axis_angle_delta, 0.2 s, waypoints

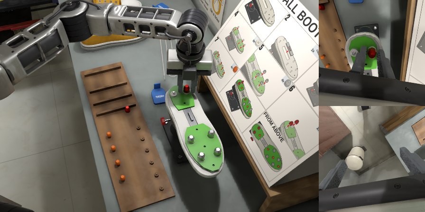R 321 -98 355, 0 0 -100, 0 100 0, 110. L 498 431 178, 0 0 -100, 100 5 0, 23. Base. Camera 474 -176 873, -5 61 -79, 100 9 0

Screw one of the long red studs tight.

right position: 0.0 0.0 0.0
left position: 0.0 0.0 0.0; rotation: 0.00 0.00 1.00 29.2
base: 0.0 0.0 0.0
